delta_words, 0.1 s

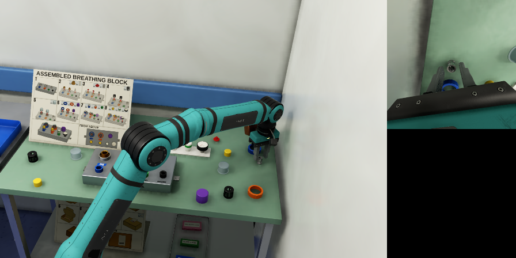R 329 1009 1276, 0 100 0, -91 0 -42, 36. Base. Camera 1845, 3 57 82, 100 -5 0

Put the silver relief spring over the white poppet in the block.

R down 6 B500500500
